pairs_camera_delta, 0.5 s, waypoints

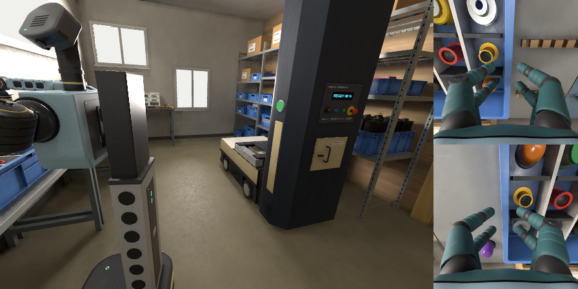R -1038 -82 928, -3 95 31, 32 30 -90, 34, tips 18 -25 131, 19 25 131, -19 25 131, -19 -25 131. L -854 90 408, -4 95 30, 31 30 -90, 33, tips 19 25 131, 19 -24 131, -19 -25 131, -19 25 131. Base. Camera 1220, 3 -95 -30

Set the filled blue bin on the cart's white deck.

R: position x=+0 y=+19 z=+5 grip=-1 thumb thumb_x=+0 thumb_y=+1 thumb_z=+0 index index_x=+0 index_y=+0 index_z=+0 middle middle_x=+0 middle_y=+0 middle_z=+0 ring ring_x=+0 ring_y=+0 ring_z=+0 | L: position x=-1 y=+19 z=+5 grip=+1 thumb thumb_x=+0 thumb_y=-1 thumb_z=+0 index index_x=+0 index_y=+0 index_z=+0 middle middle_x=+0 middle_y=+0 middle_z=+0 ring ring_x=+0 ring_y=+0 ring_z=+0 | base forward=+0 left=+0 turn_left=+0.0
